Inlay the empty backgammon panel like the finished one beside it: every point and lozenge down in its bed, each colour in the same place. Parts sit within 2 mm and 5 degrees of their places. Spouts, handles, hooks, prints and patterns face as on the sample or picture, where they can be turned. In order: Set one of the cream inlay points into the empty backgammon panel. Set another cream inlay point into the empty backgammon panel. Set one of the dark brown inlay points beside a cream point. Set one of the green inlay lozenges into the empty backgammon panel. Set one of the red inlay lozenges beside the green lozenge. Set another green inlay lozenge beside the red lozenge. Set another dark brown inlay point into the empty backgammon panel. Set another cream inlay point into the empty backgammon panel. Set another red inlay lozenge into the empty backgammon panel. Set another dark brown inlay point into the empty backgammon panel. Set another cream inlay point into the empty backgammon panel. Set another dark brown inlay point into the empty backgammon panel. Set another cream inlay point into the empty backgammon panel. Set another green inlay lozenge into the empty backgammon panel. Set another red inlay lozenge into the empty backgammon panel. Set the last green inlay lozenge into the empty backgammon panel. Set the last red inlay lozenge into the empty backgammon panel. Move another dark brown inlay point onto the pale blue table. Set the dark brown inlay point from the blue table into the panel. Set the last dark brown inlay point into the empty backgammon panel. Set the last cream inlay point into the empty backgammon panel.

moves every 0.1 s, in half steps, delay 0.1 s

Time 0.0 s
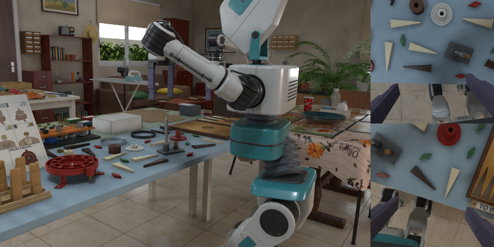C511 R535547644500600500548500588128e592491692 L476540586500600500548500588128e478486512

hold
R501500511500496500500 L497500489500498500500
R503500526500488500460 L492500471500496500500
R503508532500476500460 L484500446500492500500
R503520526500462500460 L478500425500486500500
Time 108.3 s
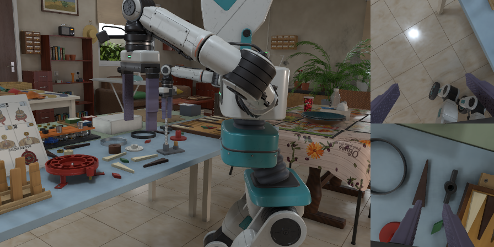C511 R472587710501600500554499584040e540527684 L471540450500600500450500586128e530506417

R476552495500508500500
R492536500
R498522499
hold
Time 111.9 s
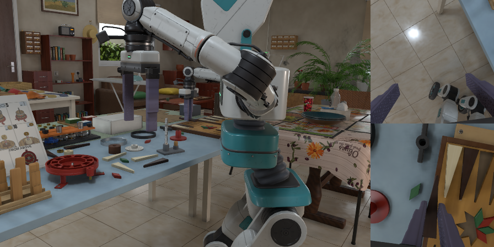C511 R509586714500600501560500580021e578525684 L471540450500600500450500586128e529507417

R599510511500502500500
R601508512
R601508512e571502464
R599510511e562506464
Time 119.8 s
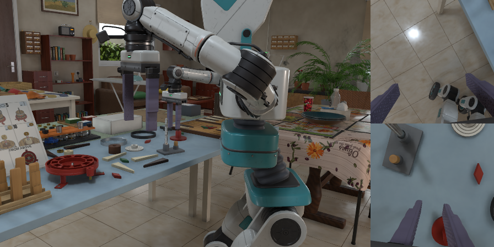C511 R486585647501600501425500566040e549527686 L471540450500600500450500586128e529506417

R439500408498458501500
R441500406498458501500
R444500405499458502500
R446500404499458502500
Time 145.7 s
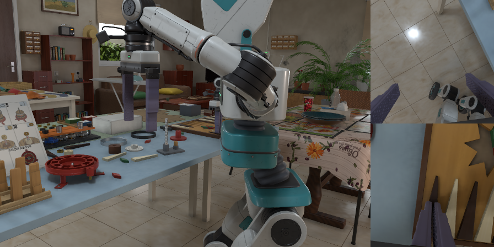C511 R547598691500600501563500578004e616524663 L471540449500600501450500586128e529507417

hold
hold
hold
R502508499
R502488499e503502497
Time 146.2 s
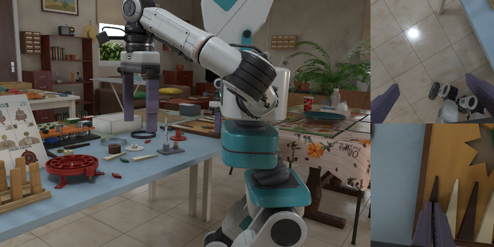C511 R547599691500600500562500578004e616524663 L471540449500600500450500586128e529507417

R497468495500498500500e502504499
R487456488500492500536
R466454472500486500500
R445456453500480500500
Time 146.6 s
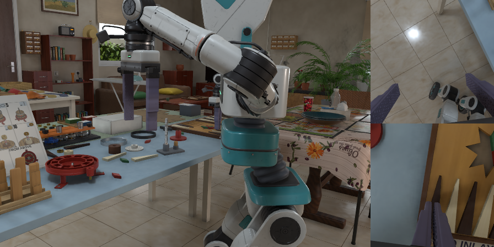C511 R543591688500600500558500582004e615524664 L471540450500600500450500586128e530506417

R431466441500476500500
R425478435500472500500e443502546
R424486433498470499500e429506551
R424492433498472499500e421508550
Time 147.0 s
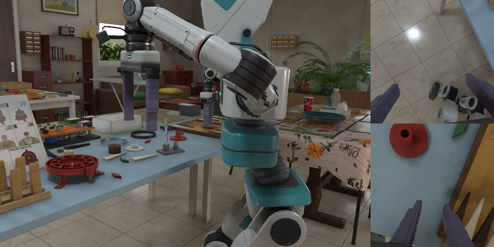C511 R528585674501600500540500592040e602524674 L471540450500600500450500586128e529507417

R421496434499472502500
R421500434499470502500
R422500432498470499500
R424500433498472499500
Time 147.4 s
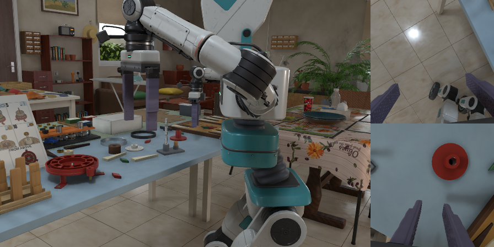C511 R510584659501600500519500598040e580524684 L471540450500600500450500586128e530506417

R424500433499472502500
R421500434499470502500
R421500434499470502500
R423502434499472502500
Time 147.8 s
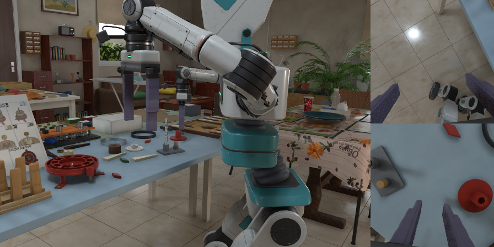C511 R495584646501600500499500600040e561526687 L471540450500600500450500586128e530506417

R424502433499472502500
R422500432499470502500e393502474
R422500432500470500500
R421498434500472500500
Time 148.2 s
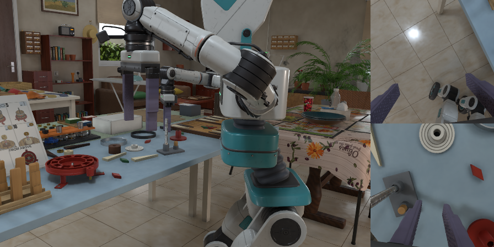C511 R476585630501600500474500597040e529527680 L471540450500600500450500586128e530506417

R423500434499472502500
R423500434499470502500
R424500433498470501500
R422500432499472502500
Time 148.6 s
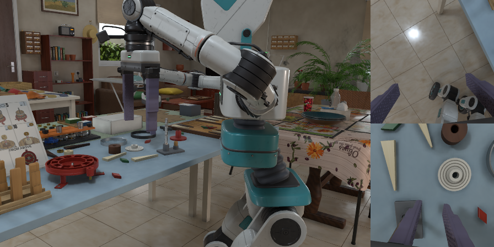C511 R461584617501600500456500590040e514528671 L471540450500600500450500586128e530506417

R421500434499472502500
R421500434499470502500e439492429
R421500434499470504500e443488423
R423504434499472504500
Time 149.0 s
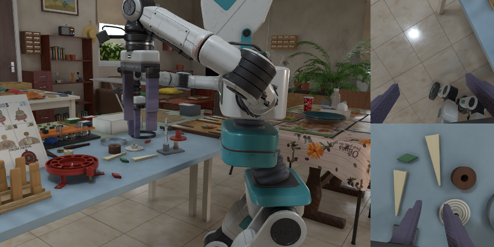C511 R441584600501600500435501576040e495527651 L471540450500600500450500586128e530506417

R430520441499472502500
R438538447499472502500
R459550468499476502500
R481550486499482502500
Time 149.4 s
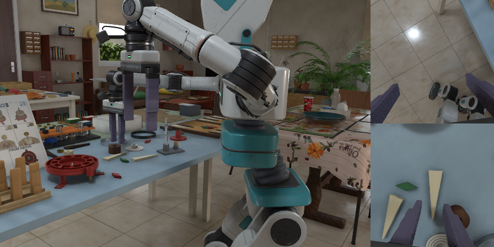C511 R429592589501600500421501561040e487529635 L471540450500600500450500586128e529506417

R492538498499490504500
R498524501499496502500
hold
hold
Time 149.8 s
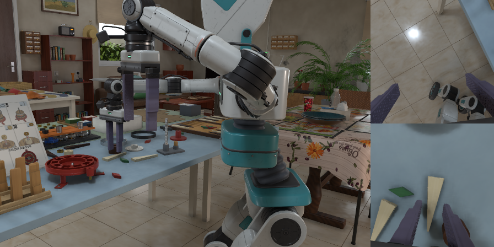C511 R428597589501600500418500557040e487532634 L471540450500600500450500586128e529506417

hold
R500514500499500502496
R500528500
R502530501
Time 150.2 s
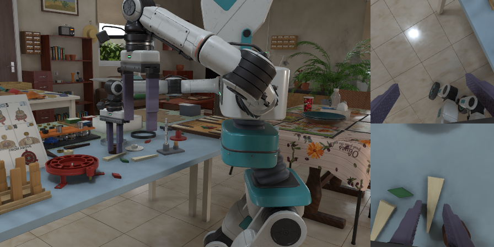C511 R428599588500600500418500557040e487533634 L471540450500600500450500586128e529506417

R502522501
R500516500
R500510500
R500504500
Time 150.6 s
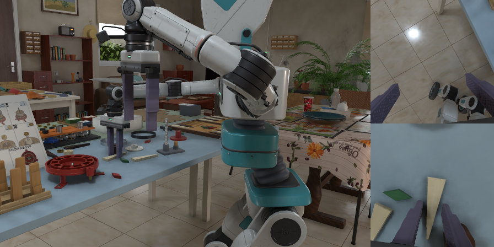C511 R428604589500600500418500557036e488536635 L471540450500600500450500586128e530506417

hold
R500500500500502500476
hold
hold
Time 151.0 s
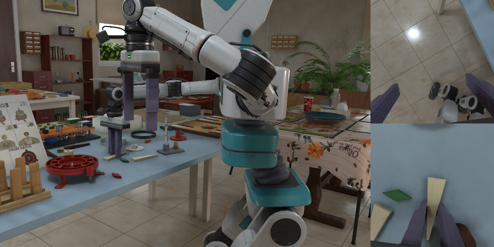C511 R428604589500600500418500558021e488536635 L471540450500600500450500586128e530506417

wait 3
R500480500500502500500
R501458502500506500500e500474506
R506430510500512500500e501458513
R510416522501516498500
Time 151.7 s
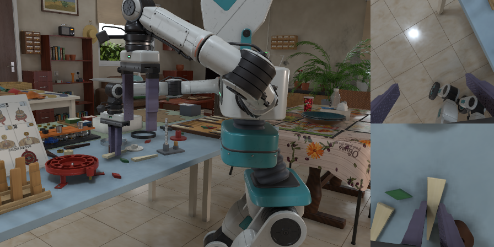C511 R428598589499600500420500560021e488531636 L471540450500600500450500586128e530506417

R522430546501520498500
R536456572501524498500
R544482587498526499500
R547494592500526500500
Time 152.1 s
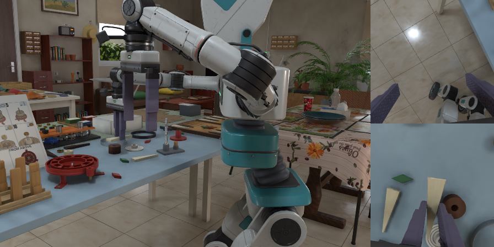C511 R433585598500600500430500571021e491527645 L471540450500600500450500586128e530506417

R549500593501526498500
R547500592501526498500
R547502592501524498500e562496566
R549502593501524498500
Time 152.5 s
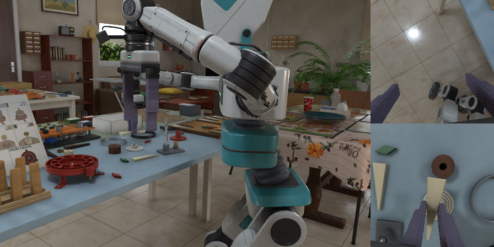C511 R445585621499600500447500585021e508528666 L471540450500600500450500586128e530506417

R549500593501526498500
R546500594501526498500
R546500594500524500500
R547500592500526500500
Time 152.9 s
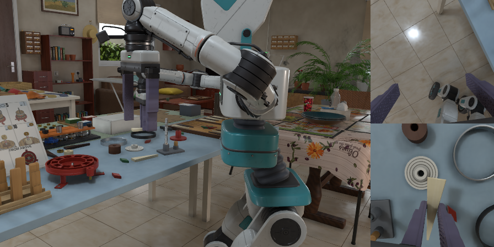C511 R455585642500600500464500593021e524528677 L471540450500600500450500586128e530506417

R547500592501526498500
R547500592501524498500
R546500594500524500500
R548500595500526500500
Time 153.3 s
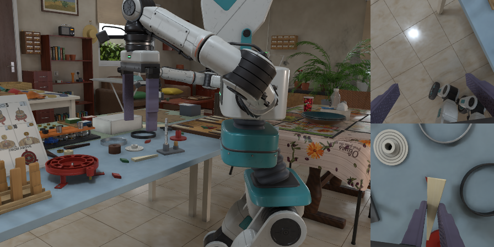C511 R466585663500600499483501599021e539528684 L471540450500600500450500586128e530506417

R547500592502526499500
R547500592502526499500
R547500592500526500500
R547500592500524500500
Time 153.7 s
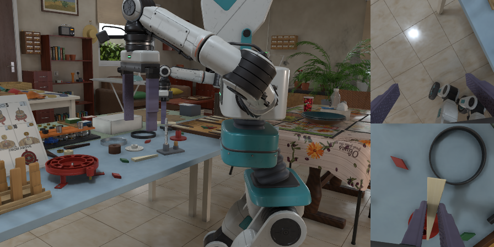C511 R476585683500600500503500600021e552527686 L471540450500600500450500586128e530506417

R546500594502524501500
R546498594502526501500
R547500592501526498500
R547502592501524498500
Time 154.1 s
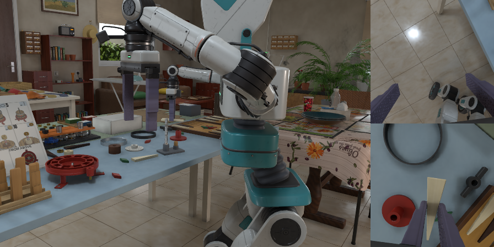C511 R487584704500600499522501597021e560526687 L471540450500600500450500586128e530506417

R546502594502526501500
R546504594502526501500
R547510592502526499500
R545518590502524499500
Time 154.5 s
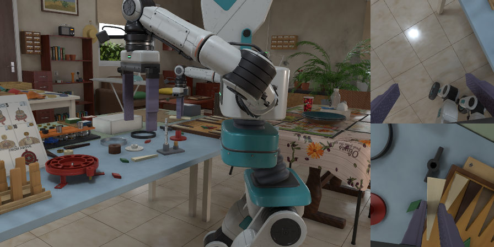C511 R497585724500600499541501591021e561526687 L471540450500600500450500586128e530506417

R544528587502524501500
R539538582502524501500
R529544560502520499500
R515544535502516499500
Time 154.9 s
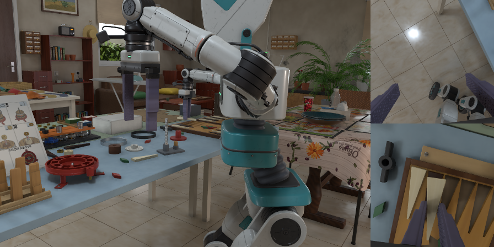C511 R507592743500600499557501582021e555527686 L471540450500600500450500586128e530506417

R506534516502510501500
R503520505
R500510500
R498502499
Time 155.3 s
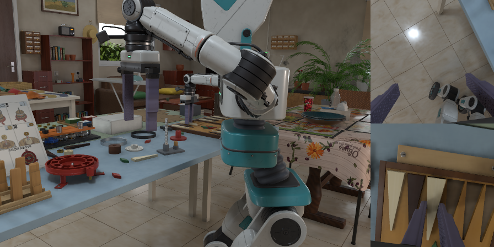C511 R508599746500600500562500578021e554529686 L471540450500600500450500586128e530506417

hold
hold
hold
R500504500
R499506502502502501500
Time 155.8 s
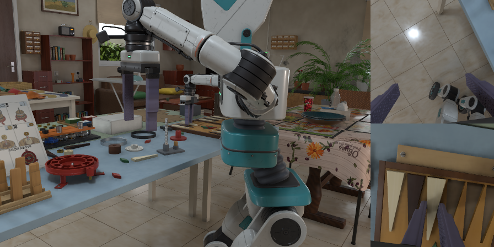C511 R508599746500600500562500579021e554529686 L471540450500600500450500586128e530506417

R500504500
R499502498500500500500
R500502500
R501502502
